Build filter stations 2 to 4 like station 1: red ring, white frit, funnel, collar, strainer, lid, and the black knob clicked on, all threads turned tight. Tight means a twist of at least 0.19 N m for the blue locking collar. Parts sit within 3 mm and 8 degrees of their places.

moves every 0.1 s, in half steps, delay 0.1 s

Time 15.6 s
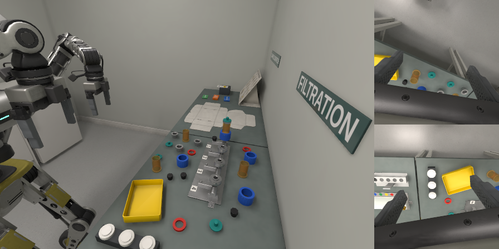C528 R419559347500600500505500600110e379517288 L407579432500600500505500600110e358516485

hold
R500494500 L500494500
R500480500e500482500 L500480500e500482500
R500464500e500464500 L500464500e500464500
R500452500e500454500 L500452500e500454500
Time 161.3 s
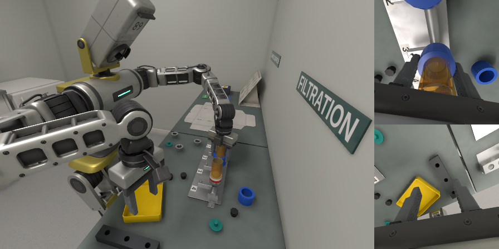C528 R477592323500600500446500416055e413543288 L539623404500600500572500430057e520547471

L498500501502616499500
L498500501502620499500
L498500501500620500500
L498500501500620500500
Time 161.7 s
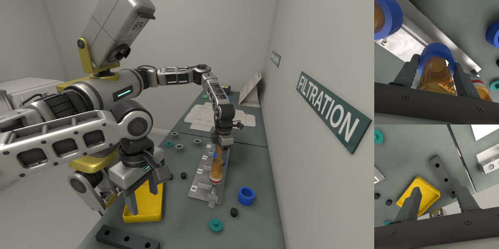C528 R477592323500600500446500416055e413543288 L539623404500600500508500400057e520547471

L498500501502618499500
L498500501502618499500
L498500501500620500500
L498500501500620500500
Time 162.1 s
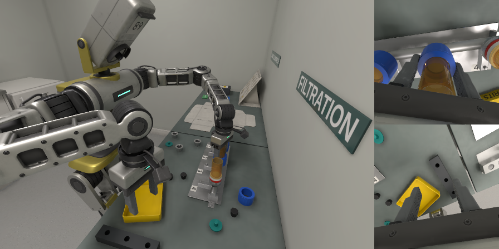C528 R477592323500600500446500416055e413543288 L539623404500600500422500437057e520549472

L498500501500620500500e500500500
L498500501500620500500
L498500501500618500500
L498500501500618500500
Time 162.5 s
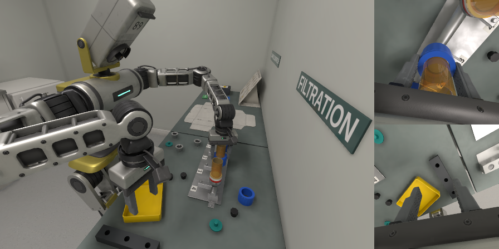C528 R477592323500600500446500416055e413543288 L539623404500600500400500508057e520549472

L498500501500620500500
L498500501500620500500
L498500501500620500500e499498503
L498500501500618500500
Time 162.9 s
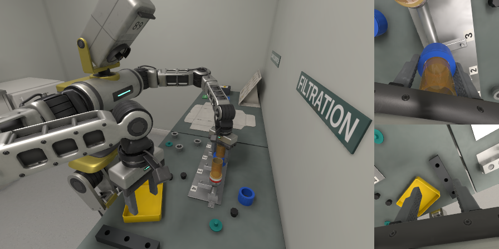C528 R477592323500600500446500416055e413543288 L539623404500600500450500587057e520551472

L498500501500618500500
L498500501500620500500
L498500501500620500500
L498500501500620500500
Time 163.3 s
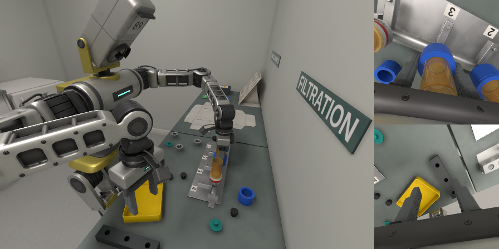C528 R477592323500600500446500416055e413543288 L539623404500600500523500597057e520551472

L498500501500620500500e500500500
L498500501500602500500
L498500501500556500500
L498500501500518500500
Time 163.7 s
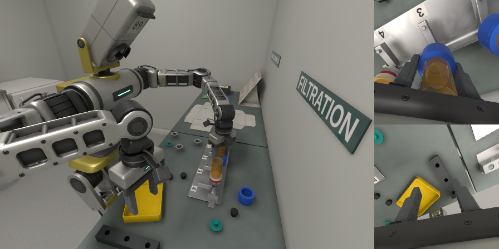C528 R477592323500600500446500416055e413542288 L539623404500600500587500550057e520551472

hold
hold
L498500501500500500510
L498500501500500500509
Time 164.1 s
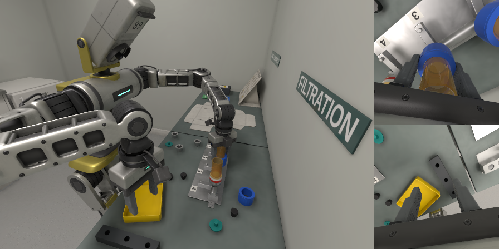C528 R477592323500600500446500416055e413542288 L539623404500600500590500543057e520552472

hold
hold
L502500499498482501500
L500500500498440501500
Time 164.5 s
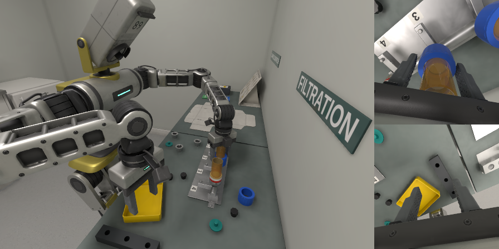C528 R477592323500600500446500416055e413542288 L538623405500600500590500543066e520552472

L500500500500404500500
Re500502500 L500500500500390500500e500492496
L500500500500386500500
L500498500500386500500
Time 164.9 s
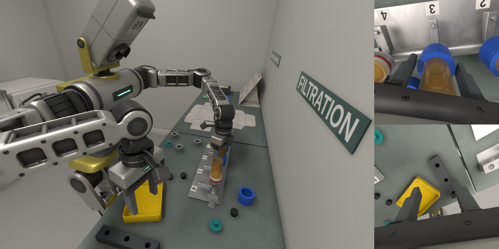C528 R477592323500600500446500416055e413543288 L538623405500600500552500586066e520551472

L500500500500386500500
L500500500500386500500
L500500500500386500500
L500500500500386500500
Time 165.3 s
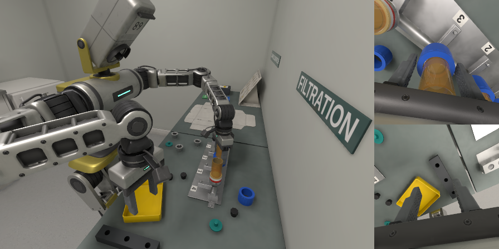C528 R477592323500600500446500416055e413543288 L538623405500600500471500596066e520551472

L500500500500386500500e500490496
L500500500500386500500
L500500500500388500500
L500500500500388500500
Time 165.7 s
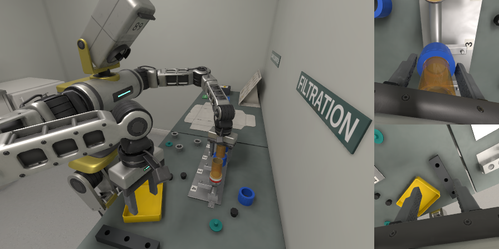C528 R476592323500600500446500416055e413543288 L538623405500600500406500534066e520549472

L500500500500386500500
L500500500500386500500
L500500500500386500500
L500500500500386500500
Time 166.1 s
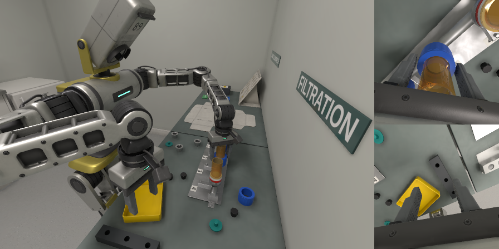C528 R477592323500600500446500416055e413543288 L538623405500600500407500463066e520549472

L500500500500386500500e500488496
L500500500500386500500
L500500500502386499500
L500500500502386499500
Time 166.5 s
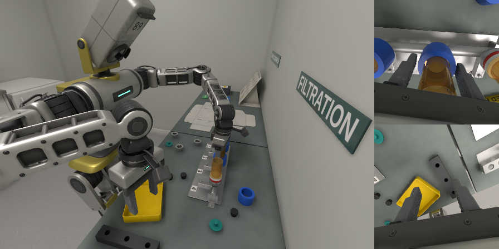C528 R477592323500600500446500416055e413543288 L538623405500600500465500406066e520548471

L500500500500386500500
L500500500500386500500
L500500500500398500500
L500500500500424500500
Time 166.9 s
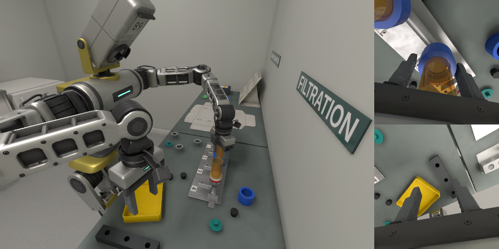C528 R477592323500600500446500416055e413543288 L538623405500600500554500416066e520547471

L500500500500452500486
L500500500500478500500
hold
hold
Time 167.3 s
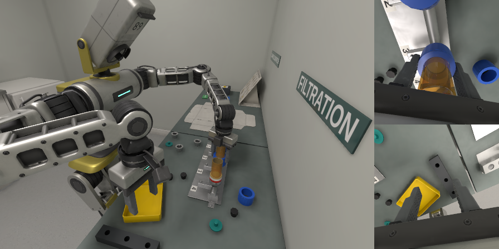C528 R477592323500600500446500416055e413543288 L539623405500600500577500436057e520547471

L498500501500518500500
L498500501500562500500
L498500501500600500500
L498500501500616500500
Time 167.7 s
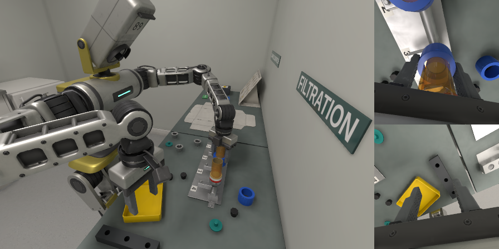C528 R477592323500600500446500416055e413543288 L539623405500600500563500422057e520547471

L498500501500620500500e501500497
L498500501500620500500
L498500501500620500500
L498500501500620500500
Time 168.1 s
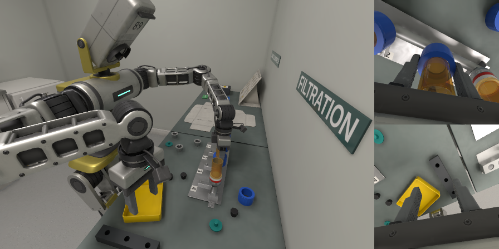C528 R477592323500600500446500416055e413542288 L539623404500600500483500401057e520548471

L498500501500620500500
L498500501500620500500
L498500501500618500500
L498500501500618500500
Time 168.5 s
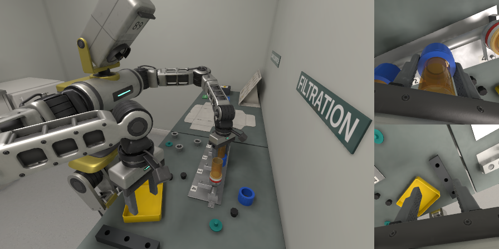C528 R477592323500600500446500416055e413542288 L539623404500600500409500458057e520550472

L498500501500620500500e500498500
L498500501500620500500
L498500501500620500500
L498500501500620500500
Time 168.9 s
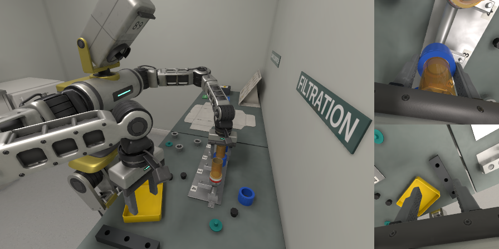C528 R477592323500600500446500416055e413542288 L539624404500600500409500541057e520550472

L498500501500620500500
L498500501500620500500
L498500501500620500500
L498500501500620500500
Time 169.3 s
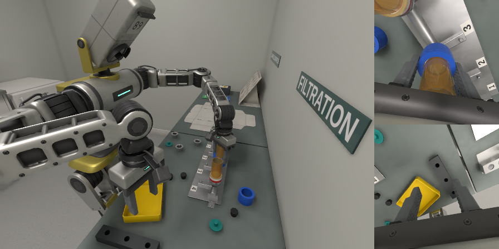C528 R477592323500600500446500416055e413542288 L539624404500600500462500592057e520551472

L498500501500608500500e500498500
L498500501500582500500
L498500501500560500500
L498500501500550500500
